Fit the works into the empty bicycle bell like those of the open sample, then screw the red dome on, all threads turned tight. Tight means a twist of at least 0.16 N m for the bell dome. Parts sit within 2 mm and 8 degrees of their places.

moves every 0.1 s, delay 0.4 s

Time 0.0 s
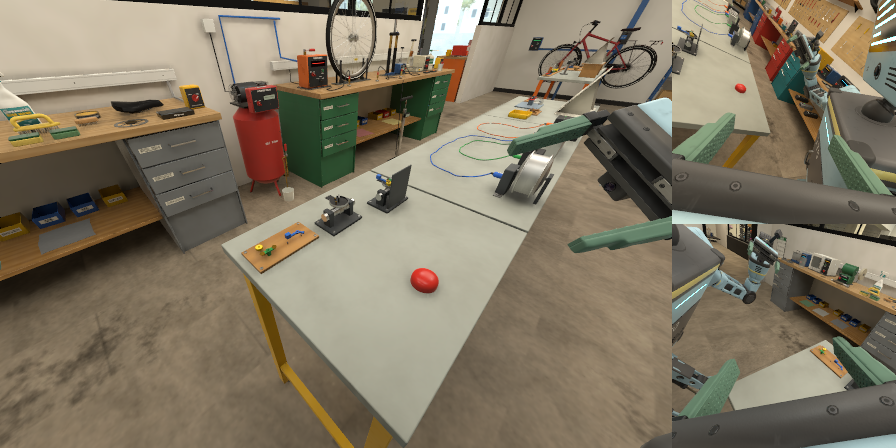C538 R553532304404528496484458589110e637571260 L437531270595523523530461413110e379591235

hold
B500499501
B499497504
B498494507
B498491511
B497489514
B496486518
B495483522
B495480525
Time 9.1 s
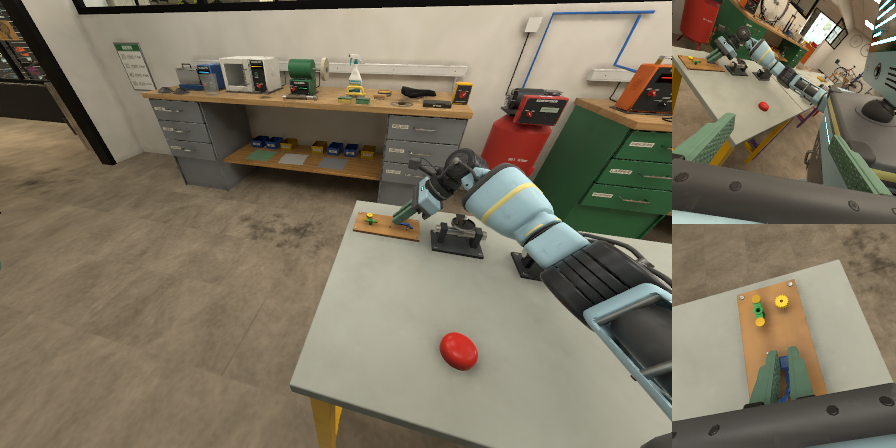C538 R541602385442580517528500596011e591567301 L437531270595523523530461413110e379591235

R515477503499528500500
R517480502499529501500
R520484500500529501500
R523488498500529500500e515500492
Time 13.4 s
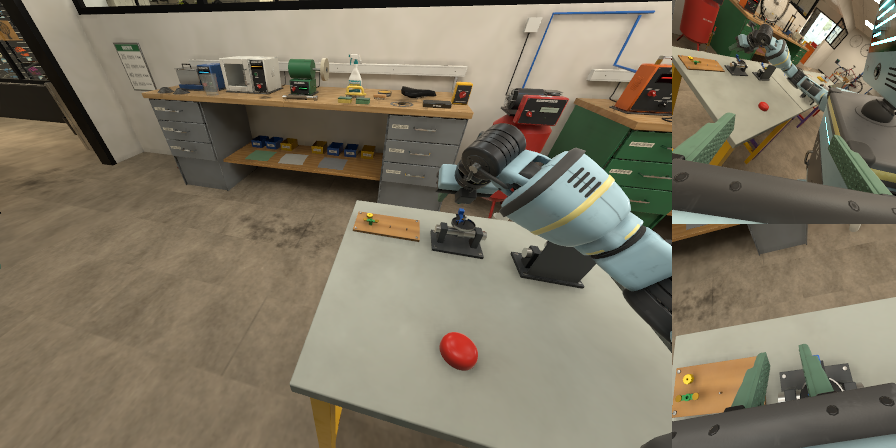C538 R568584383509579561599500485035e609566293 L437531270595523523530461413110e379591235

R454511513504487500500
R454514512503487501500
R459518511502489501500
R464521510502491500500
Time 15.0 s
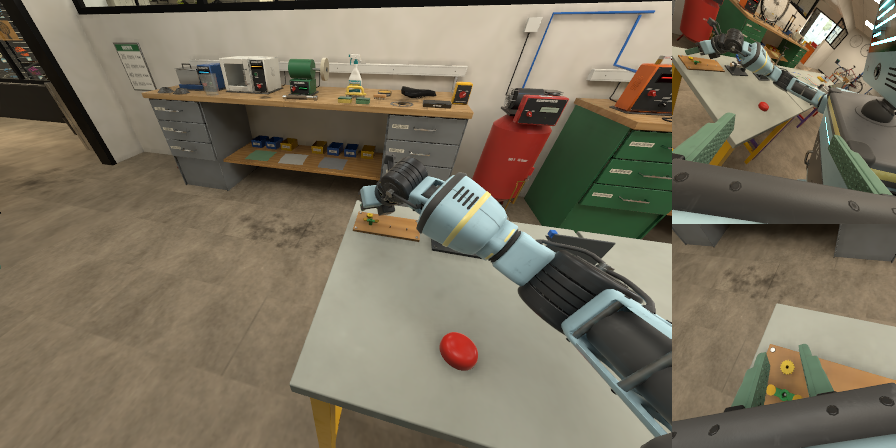C538 R524598395482573566597500525032e585573301 L437531270595523523530461413110e379591235

R500506500
hold
hold
R500500500500499500486
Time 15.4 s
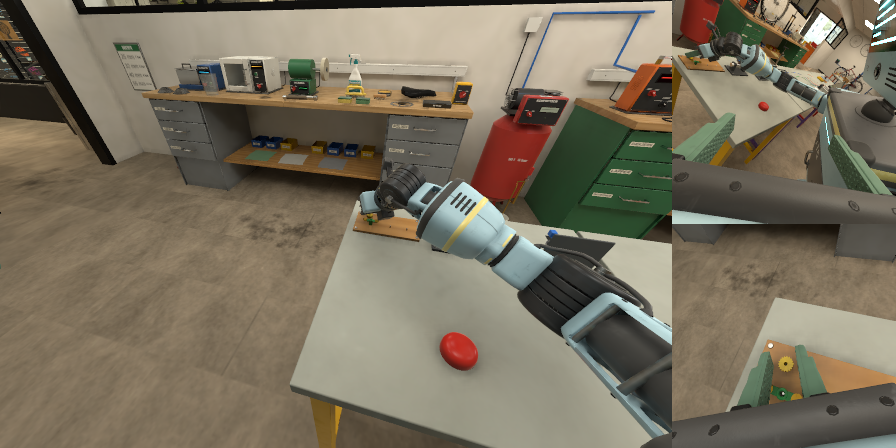C538 R524603394483573566597499526027e585575301 L437531270595523523530461413110e379591235

hold
hold
hold
hold
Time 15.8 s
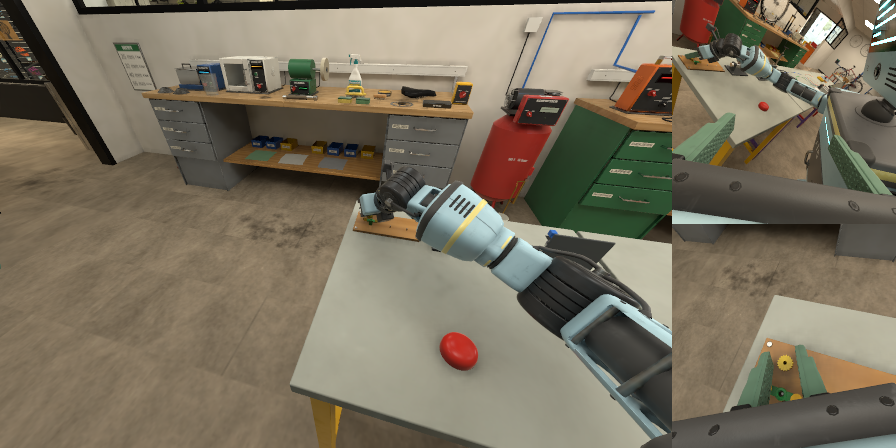C538 R524603394482573566596499527024e585575301 L437531270595523523530461413110e379591235

hold
R500493500
R501484499
R506471497500496500500
R513464493500490500500
R522459488500484500500
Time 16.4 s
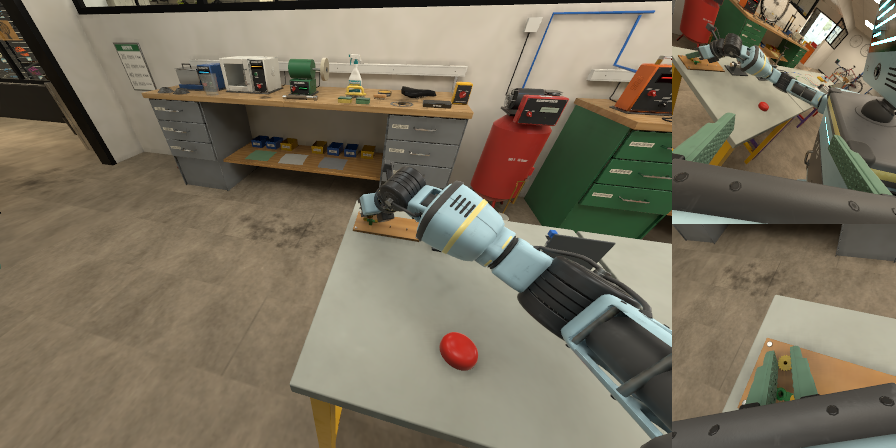C538 R524603394482573566596500527016e585575301 L437531270595523523530461413110e379591235

R529463483500480500500
R536472479500477500500
R542483476500475501500
R545493474500474501500
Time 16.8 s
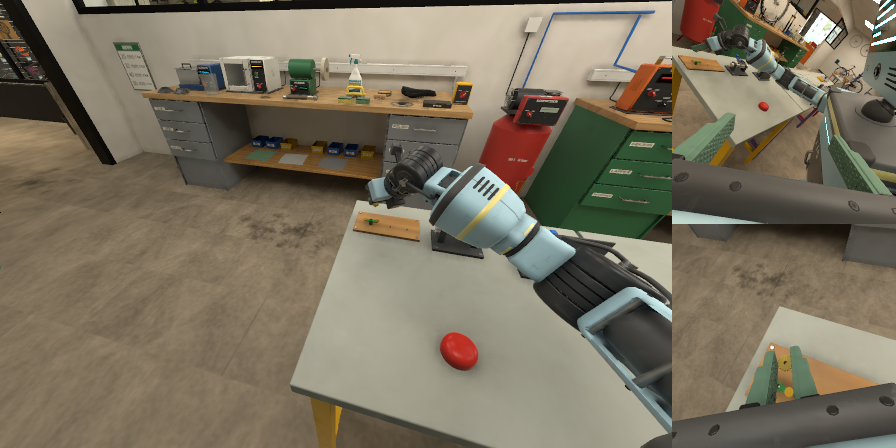C538 R530588391474573563592499539016e593569300 L437531270595523523530461413110e379591235

R547498473500474500500
R547500473500476500500
R547501473500478500500
R543504475500482500500
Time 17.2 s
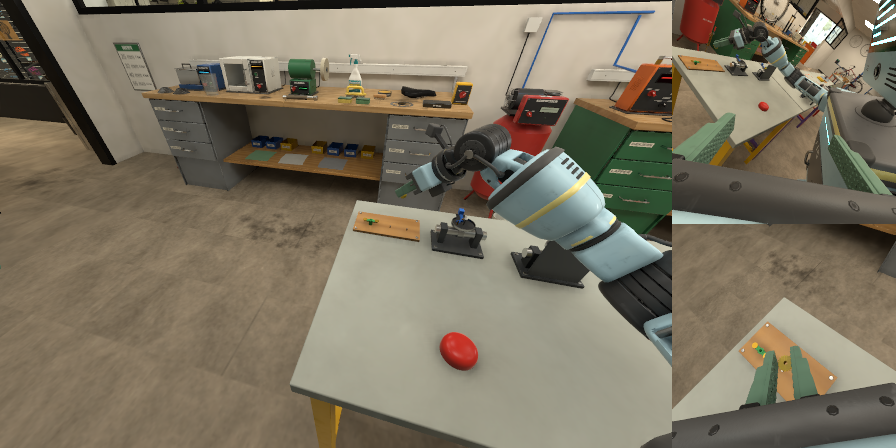C538 R547580382453573550573500569016e611566292 L437531270595523523530461413110e379591235

R537507479500487500500
R523511488499493500500
R509512495
R501509499
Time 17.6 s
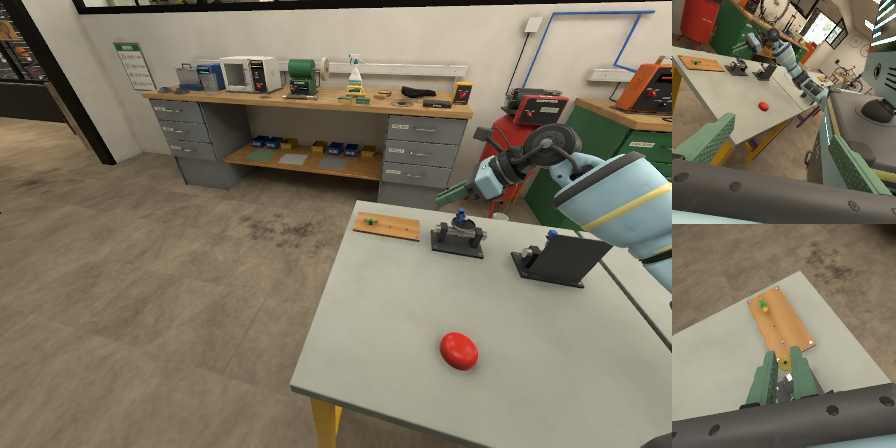C538 R566580370440573533547499588016e623565282 L437531270595523523530461413110e379591235

R500503500500500500500
hold
hold
R500503501
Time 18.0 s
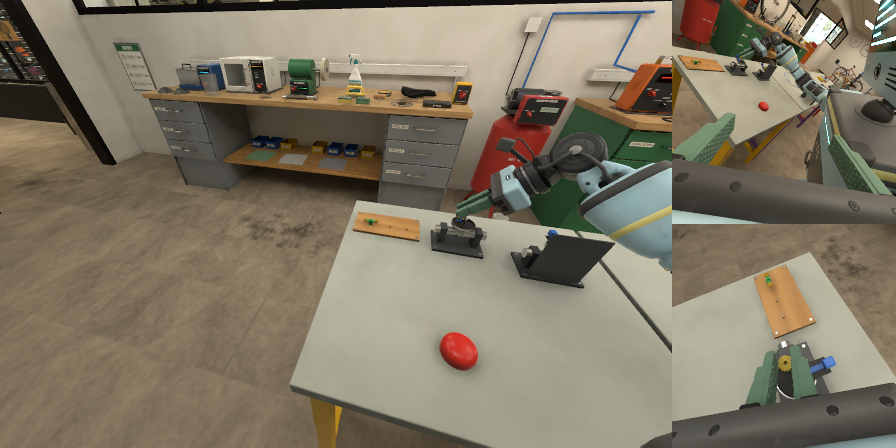C538 R573584367438573529542500591016e626566279 L437531270595523523530461413110e379591235

R501505501
R501506501
R500505500
R500506500
R500507500
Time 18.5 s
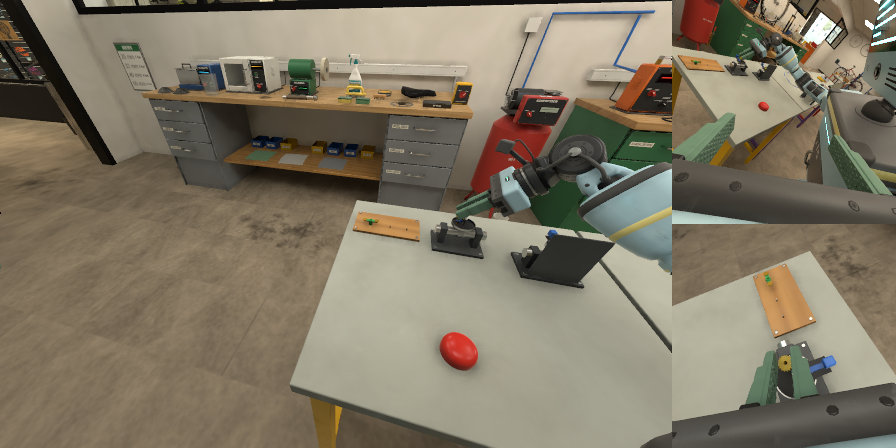C538 R573585367438573528541500591016e626566279 L437531270595523523530461413110e379591235

R500507500
R500506500
hold
hold
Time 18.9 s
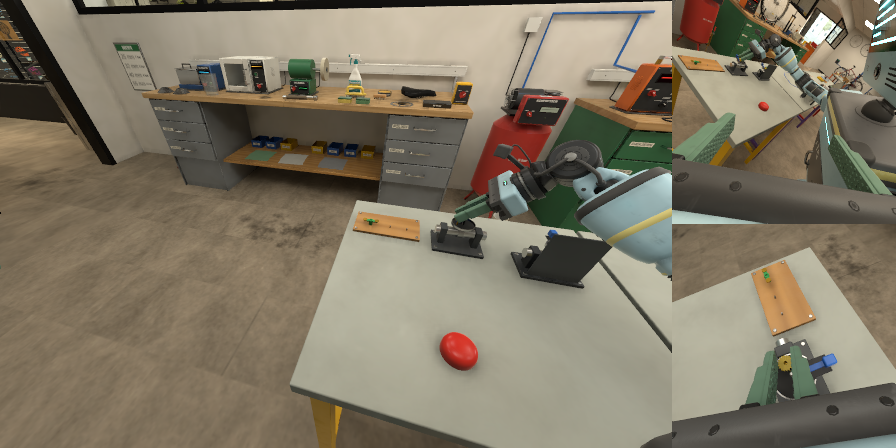C538 R573588367438573528541500591016e626567279 L437531270595523523530461413110e379591235

R500501500500500499508
hold
R500500500
hold
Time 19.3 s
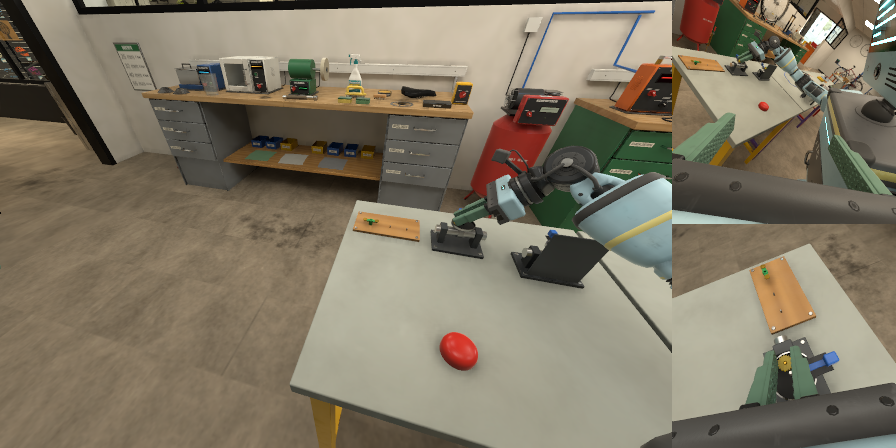C538 R573590367438573529541500591016e626568278 L437531270595523523530461413110e379591235

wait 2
R500493500
R498487501500500500506
R487486505500499500500
R473490510500498500500
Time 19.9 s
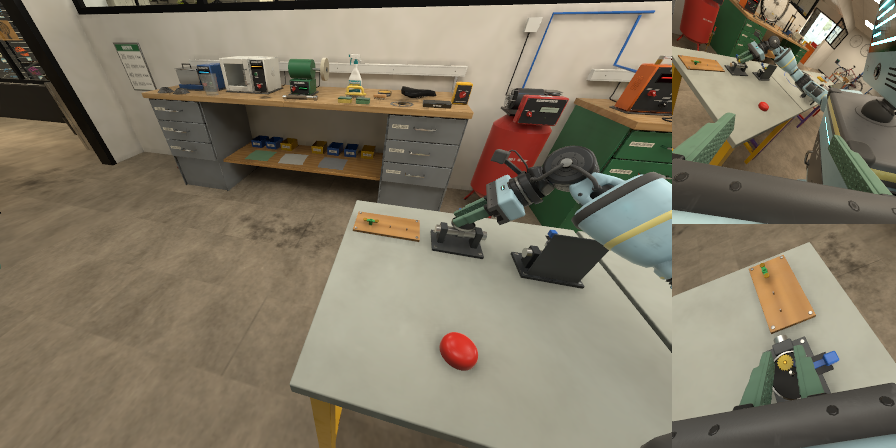C538 R573590367438573528541499591024e626568278 L437531270595523523530461413110e379591235

R461498515500497500500
R454505517500496500500
R452509518500495500500
R453510518500495500500
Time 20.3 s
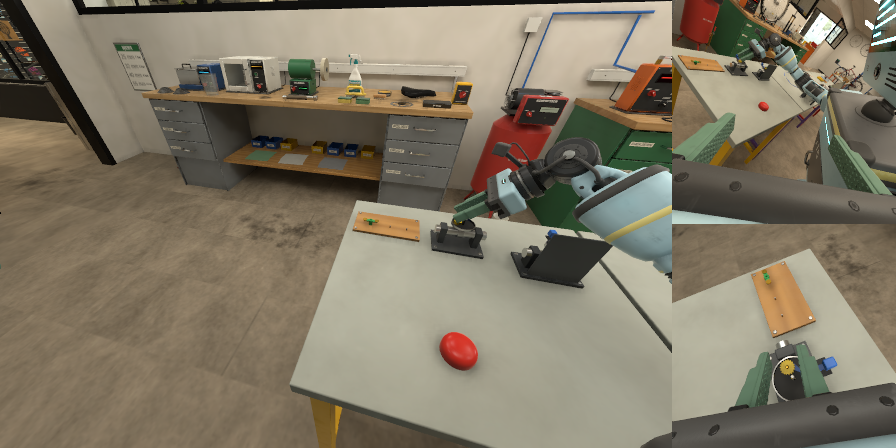C538 R569585369438573528541499591030e622566283 L437531270595523523530461413110e379591235

R453511517500495500500
R453512517500495500500
R456515516501495500500
R461518515501496500500
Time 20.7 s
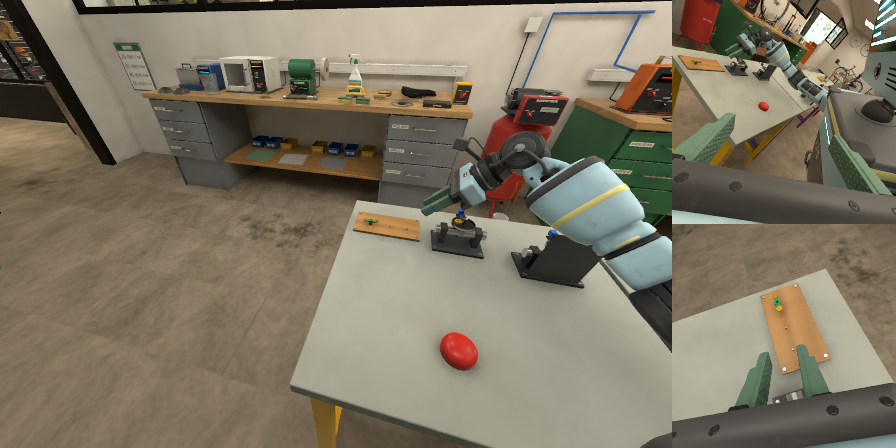C538 R550587376436573523534500594030e607568294 L437531270595523523530461413110e379591235

R471516511500498500500
R481512507
R491506504
hold
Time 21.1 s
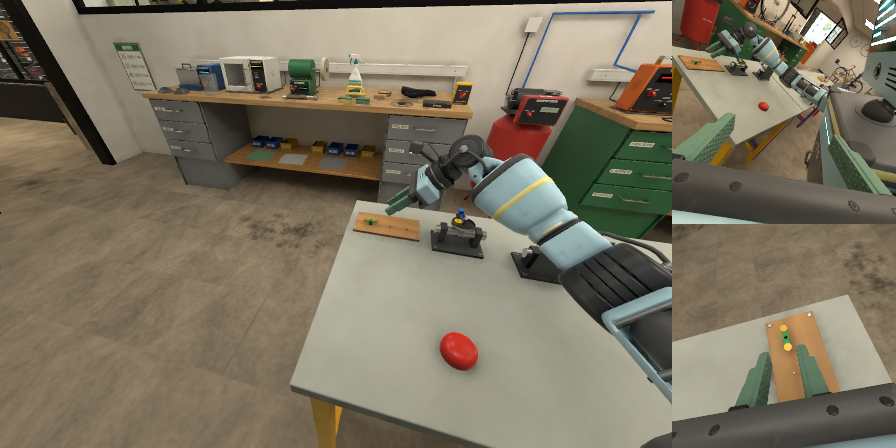C538 R530593383435573518527500596030e590567301 L437531270595523523530461413110e379591235

hold
R500500500
R500501500500500500492
R500506499500499500500
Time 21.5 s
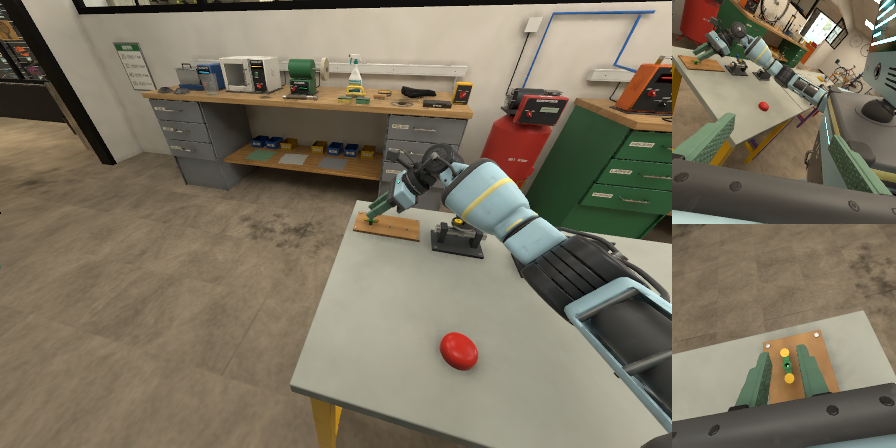C538 R523597385435574517526500597030e584567303 L437531270595523523530461413110e379591235

R500512499500499501500
R499514499
R499511499
R500506500
hold
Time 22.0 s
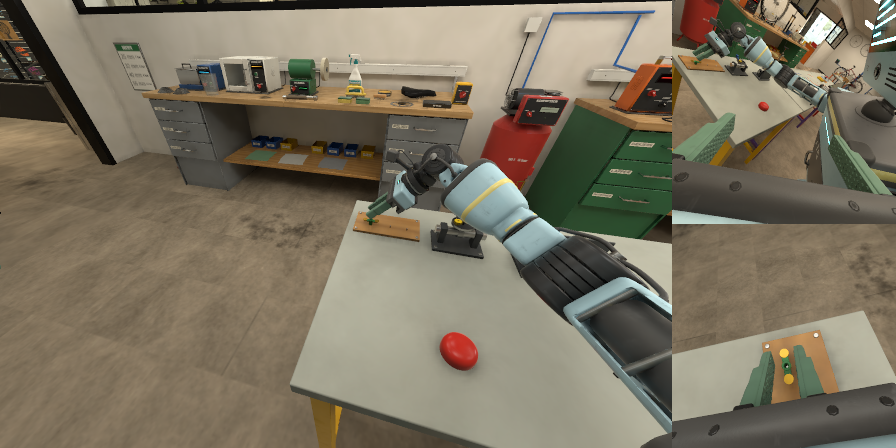C538 R523599385434573517525500597022e584568303 L437531270595523523530461413110e379591235

hold
R500499500500500500486
hold
hold
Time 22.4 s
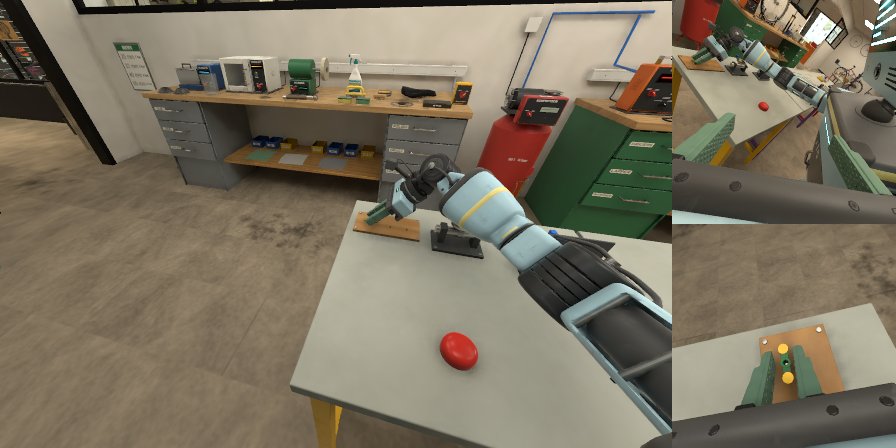C538 R523603385434573517525500597022e584570302 L437531270595523523530461413110e379591235

hold
hold
hold
R500493500
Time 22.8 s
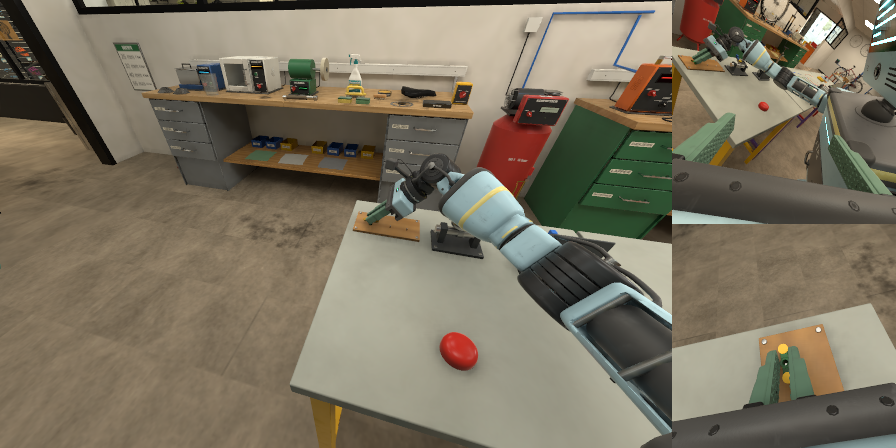C538 R523603385434573517525500597012e584570302 L437531270595523523530461413110e379591235

R501485499
R506472497
R513463495
R522457492
R530460489
R539470486
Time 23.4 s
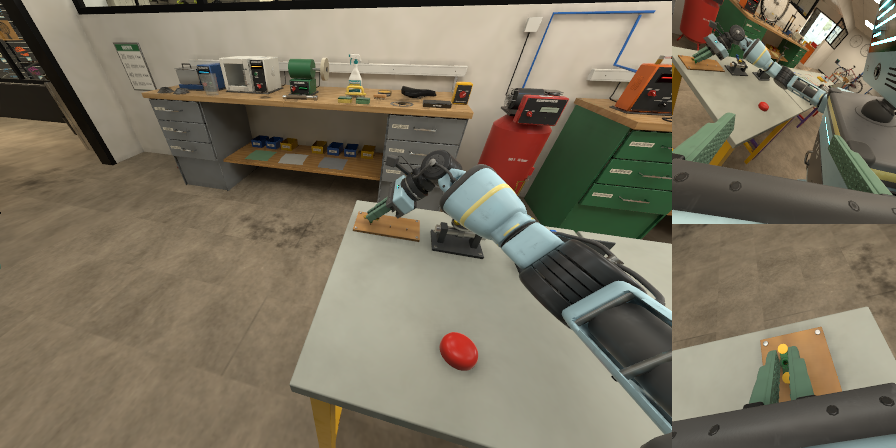C538 R523598385434573517525500597012e586567303 L437531270595523523530461413110e379591235

R546482484
R550492483
R551497482
R551500482
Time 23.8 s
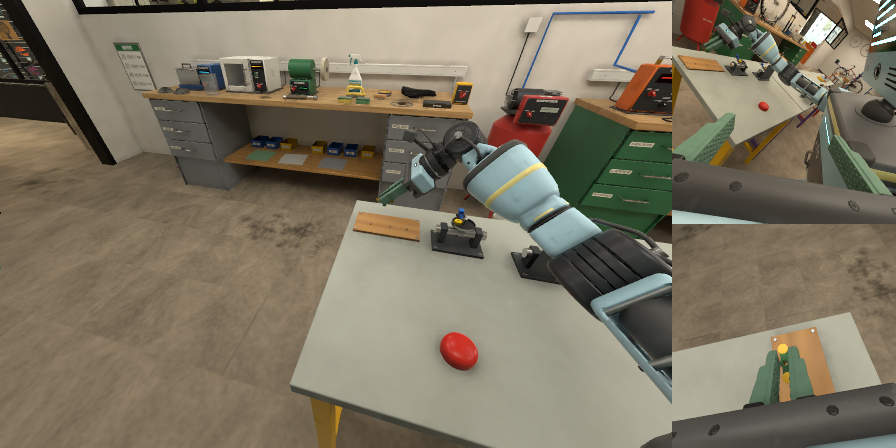C538 R534581381434573518525500597012e597562300 L437531270595523523530461413110e379591235

R551501482
R547501484
R540503486
R526507491
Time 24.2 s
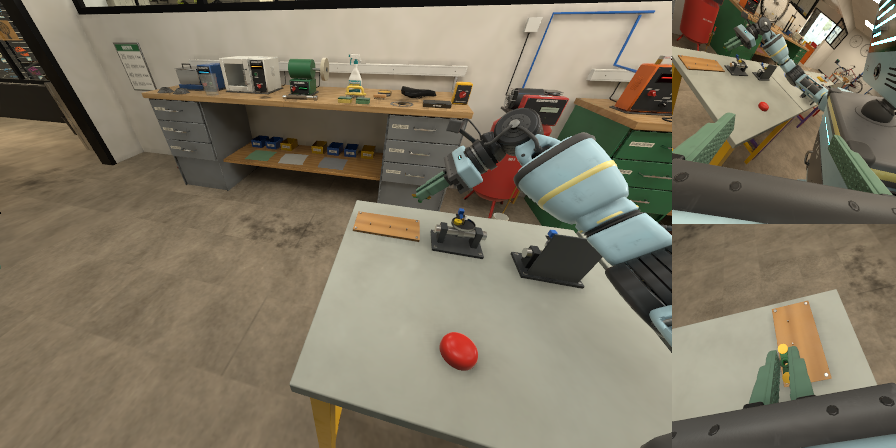C538 R555578374434573517525500597012e612563292 L437531270595523523530461413110e379591235

R512510496500500499500
R503507499
hold
hold
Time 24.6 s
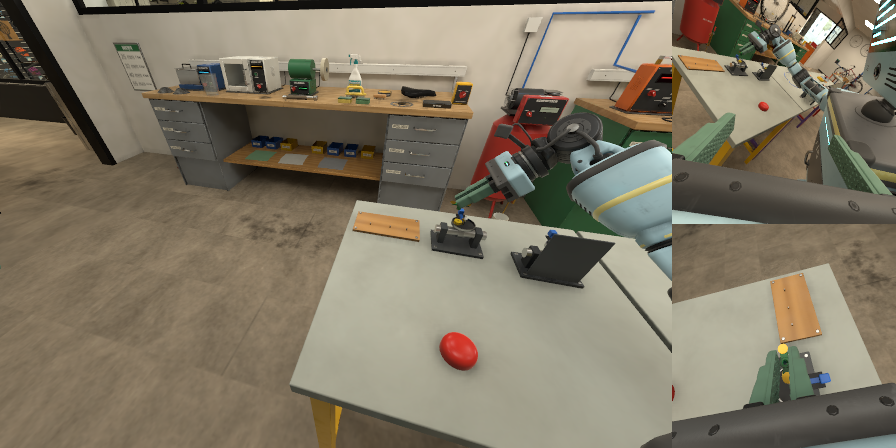C538 R574579367434573517525500597012e621563284 L437531270595523523530461413110e379591235

R500502500
R500504500
R500507500500500501500
R500508500
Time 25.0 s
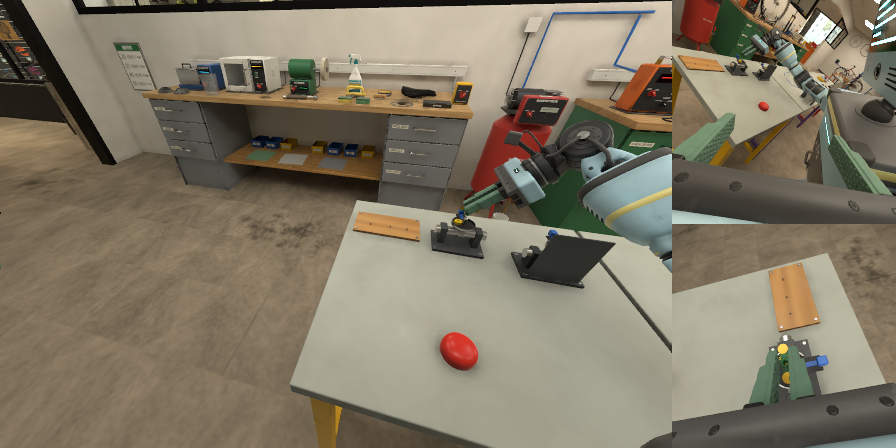C538 R576581367434573517525500597012e622563284 L437531270595523523530461413110e379591235

R500510501
R500511500
R500512500
R500509500
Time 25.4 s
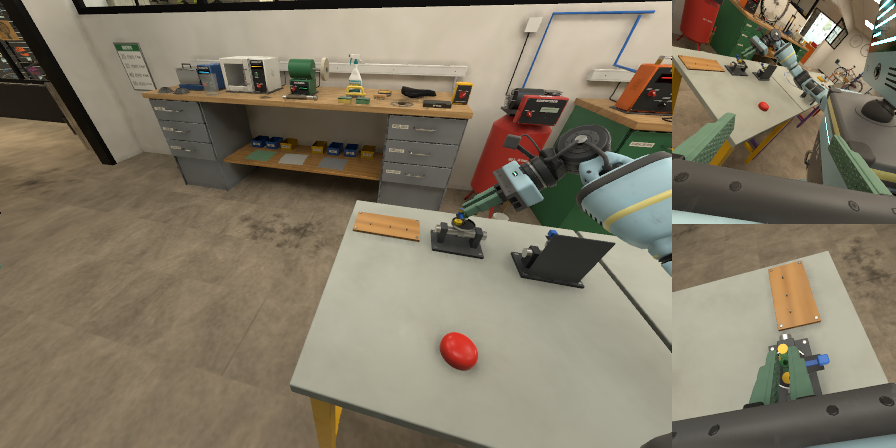C538 R576584367434573517525500597012e622565283 L437531270595523523530461413110e379591235

R500505500
R500502500
hold
hold
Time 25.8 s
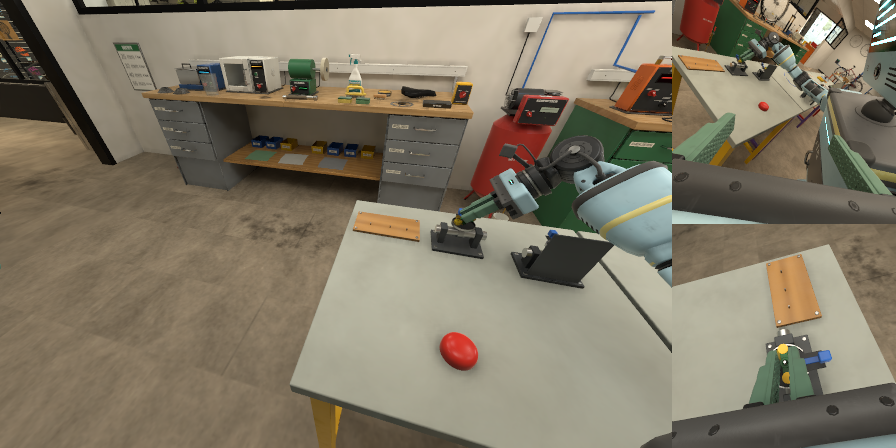C538 R576588367433573517525500597012e622566282 L437531270595523523530461413110e379591235

R500501500500500499510
R500501500500500499507
hold
hold
hold
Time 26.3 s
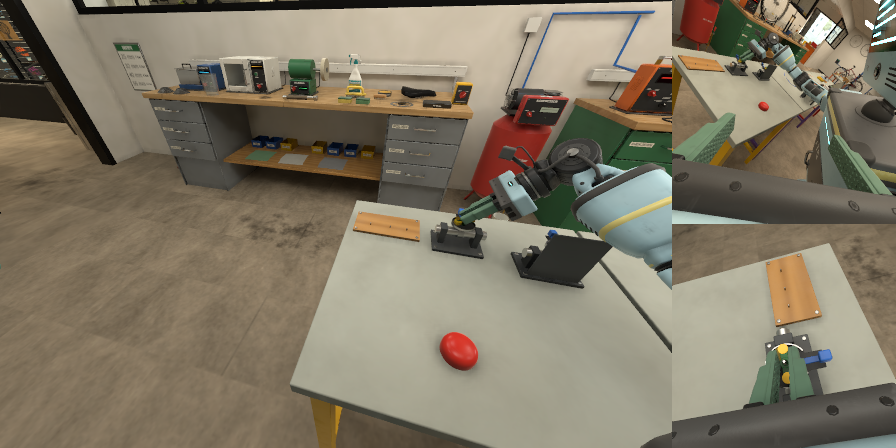C538 R576588367433573517525500597013e623566282 L437531270595523523530461413110e379591235

hold
R500494500
R499487498500499500540
R495485486499498498540
R490488473499497494540
R487496461498495490540
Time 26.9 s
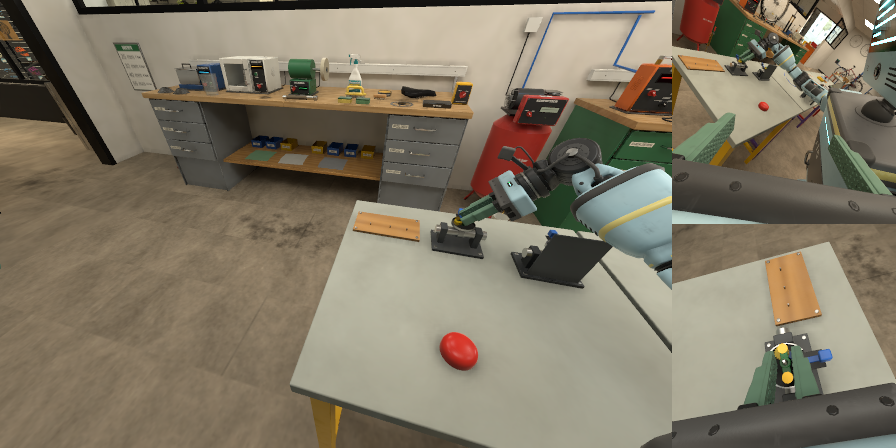C538 R576589367434573517525500597019e622566282 L437531270595523523530461413110e379591235

R485503454497493488530
R483507452497491486500
R483508451497490484500
R483508451497490483500
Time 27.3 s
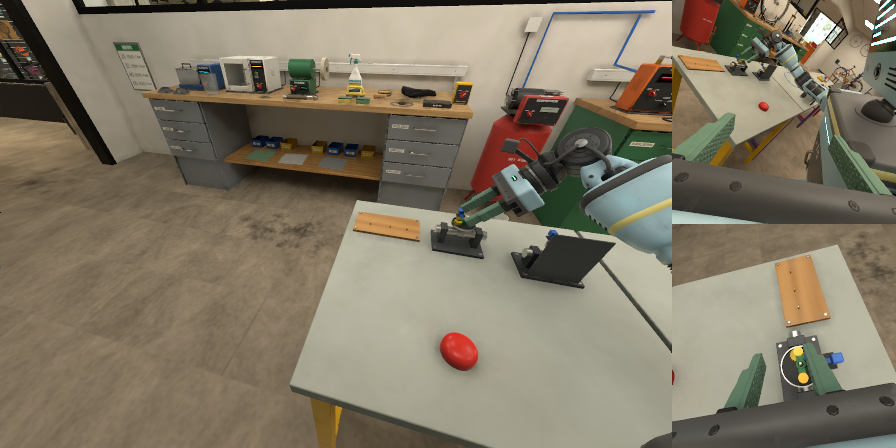C538 R573583359438577515522499598060e627564278 L437531270595523523530461413110e379591235

R484507451498490482500
R484507453499490482500
R484509453499490482500e496496506
R484512454500490484500
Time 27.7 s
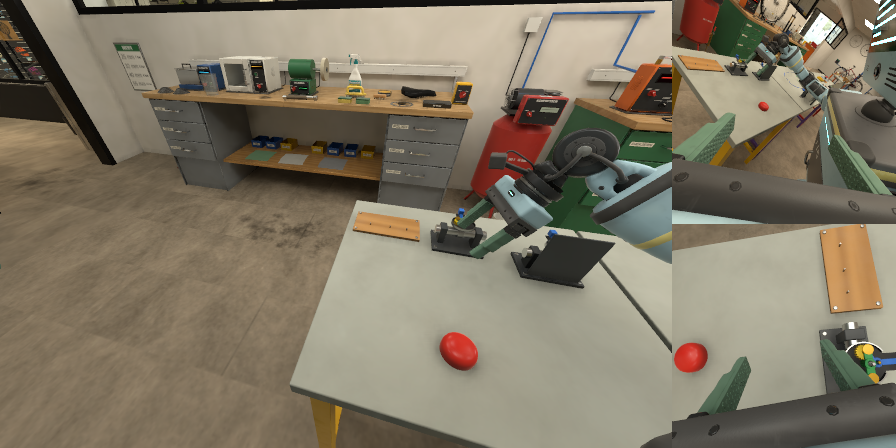C538 R566586338455589505509499600083e631562274 L437531270595523522530461413110e379591235

R484515456501491485500
R486520459500492487500
R488521464500493489500e491502510
R491518472500495492500e494499508
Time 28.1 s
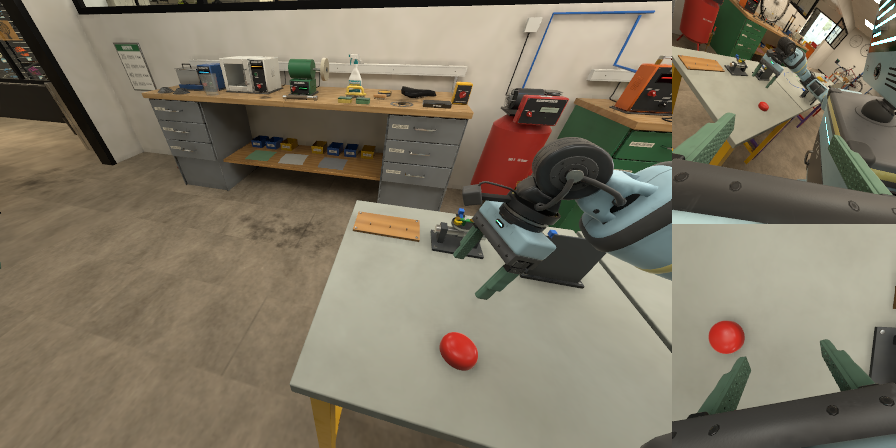C538 R559589318480598499494500600083e630561276 L437531270595523522530461413110e379591235

R493513481501498496500
R496507490500499499500
R499502497
hold
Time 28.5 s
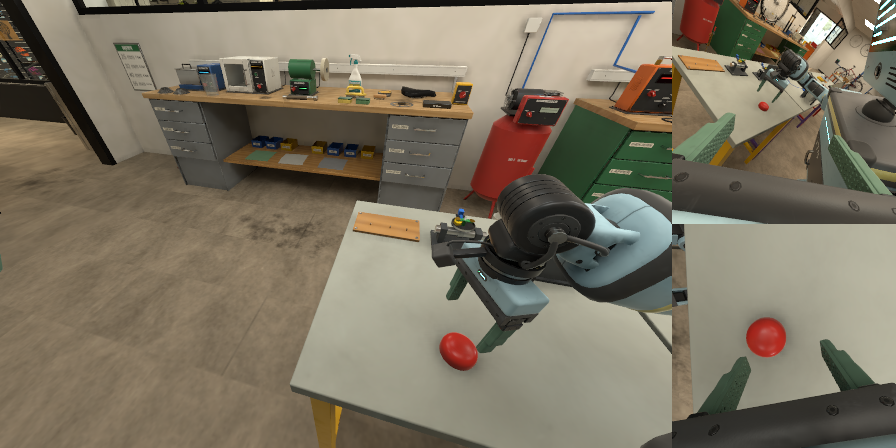C538 R554597301498600500483500599083e626562280 L437531270595523522530461413110e379591235

hold
R501508502500500500492
R501516503500501500500
R501517502
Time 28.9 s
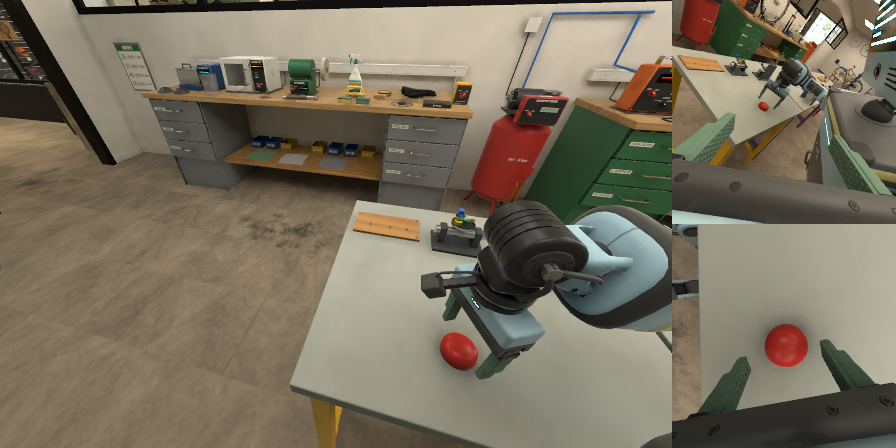C538 R552600297500600500482500598083e626563280 L437531270595523523530461413110e379591235

R500513501
R500508500
hold
hold
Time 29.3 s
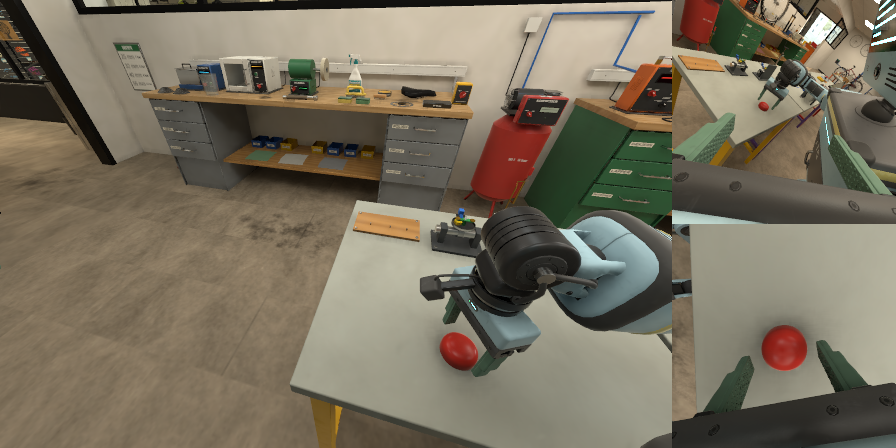C538 R553604298500600500483500598075e626565279 L437531270595523523530461413110e379591235

R500500500500500500475
hold
hold
hold
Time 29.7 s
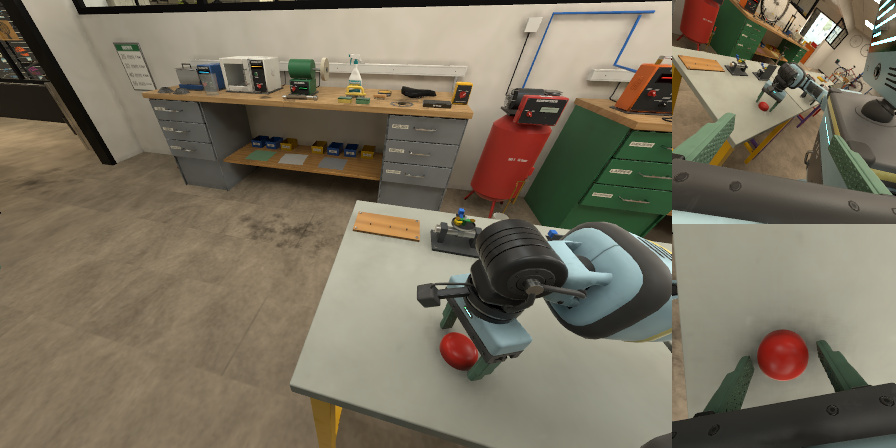C538 R553607298500600500483500598075e626566278 L437531270595523523530461413110e379591235

hold
hold
R500492500
R500484501500499500500
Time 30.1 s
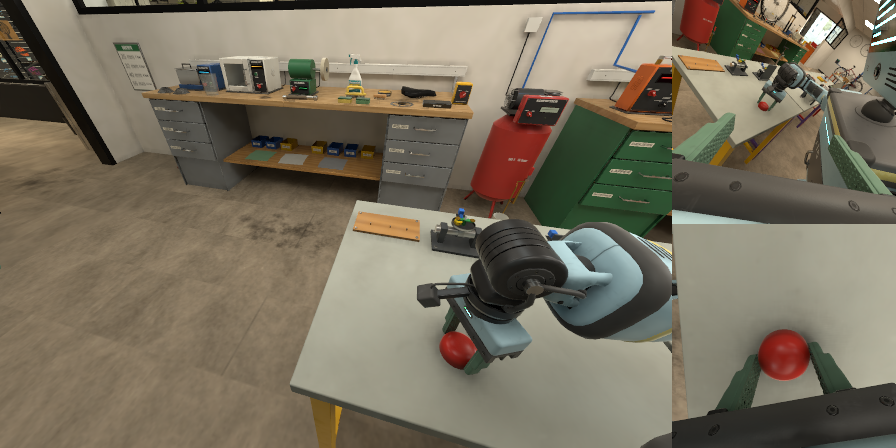C538 R553607298500600500483500598057e626566278 L437531270595523523530461413110e379591235

R502473507500493500500
R505464515500486500500e499476507
R509459524500479500500e501467506
R511460530500474500500e499469506
R513468536500472500500e498475505
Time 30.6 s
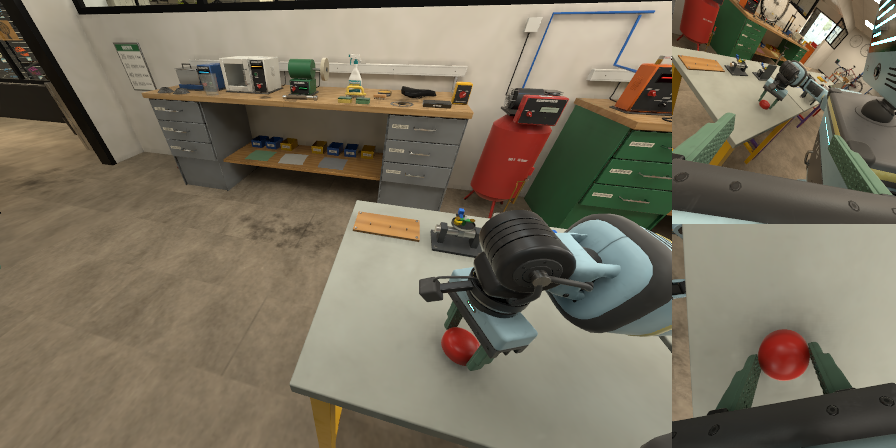C538 R553600299500600500479500598057e626563280 L437531270595523523530461413110e379591235

R515478539500471500500e496483505
R516488542500470500500e498487503
R515496542500470500500e497490504
R515499543501469501500
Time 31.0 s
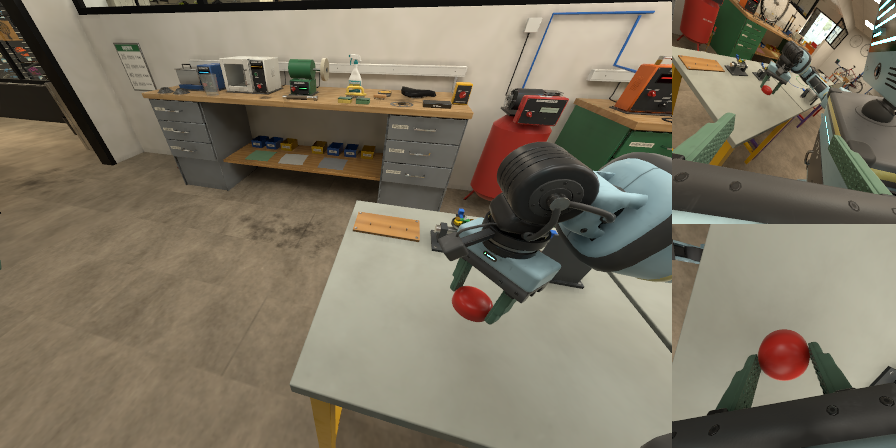C538 R557584312501600500446500584057e626551282 L437531270595523523530461413110e379591235

R516500543501469500500
R516500544501470500500
R517501545501470500500
R517501548501470500500
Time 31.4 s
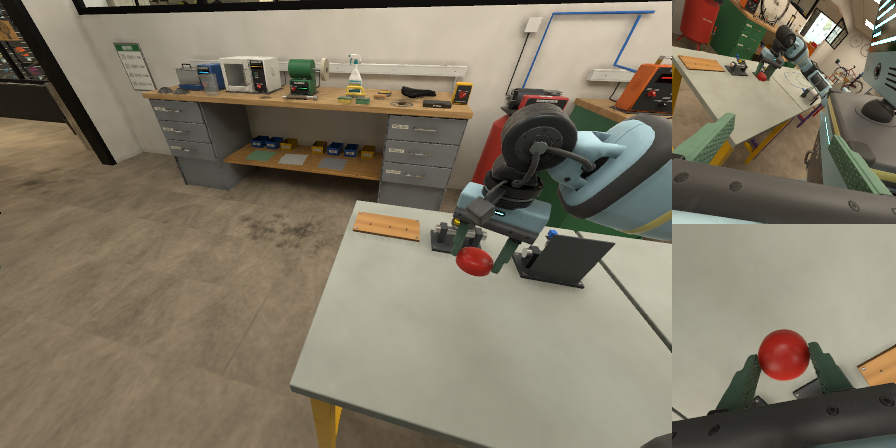C538 R564580330500600500415500552057e624546284 L437530270595523523530461413110e379591235

R518501549501472500500
R517503546501477500500
R515505540501483499500
R509509525501490499500
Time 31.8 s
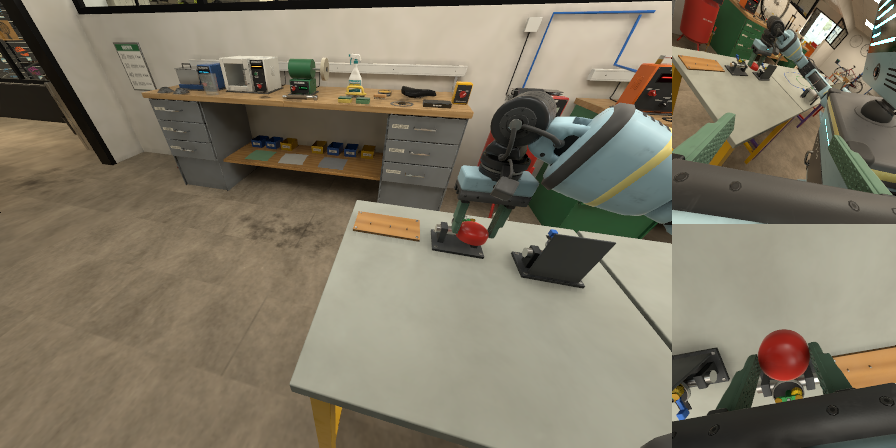C538 R571580349500600500401500510057e617546290 L437530270595523523530461413110e379591235

R503512511
R501509503
R500504500
hold
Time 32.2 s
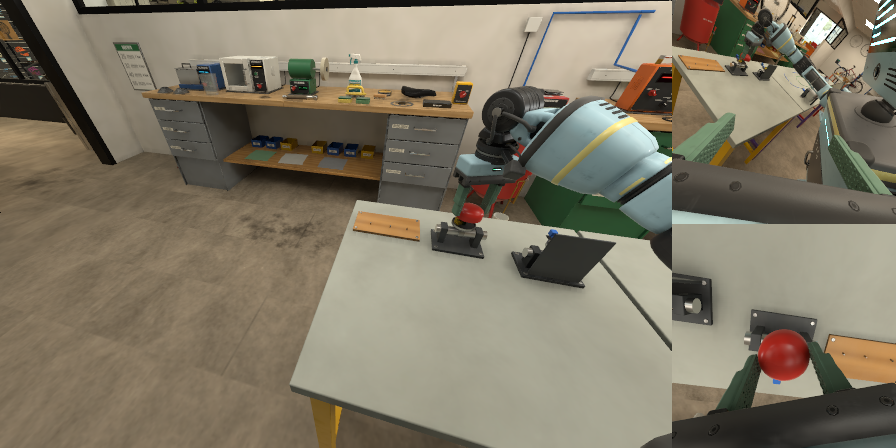C538 R578582365500600500401500484057e608545296 L437530270595523523530461413110e379591235

hold
R500502500
R501503500
R501504500
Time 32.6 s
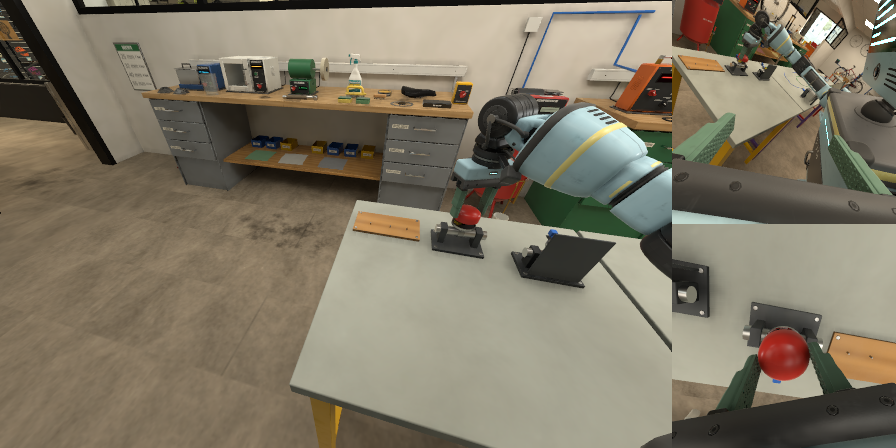C538 R578585366501600500401501484057e608546296 L437530270595523523530461413110e379591235

R500504500
R500504500
R500504500
R500504500500500501500
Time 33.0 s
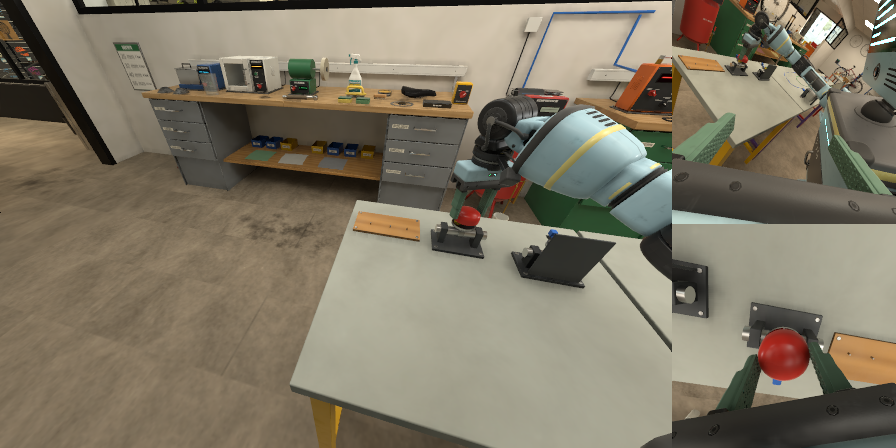C538 R578586366501600500401501484057e608546296 L437530270595523523530461413110e379591235

R500503500
hold
hold
R500502500500524501500
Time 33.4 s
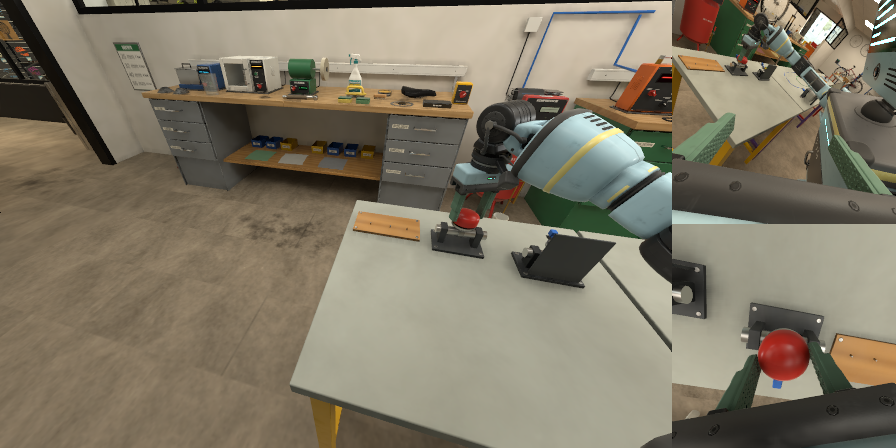C538 R578588366500600500401500484057e609547296 L437530270595523523530461413110e379591235

R500502500500549501500
R500502500499559501500e500499500
R499502500499559501500
R499502500500559501500
R499502500500559500500
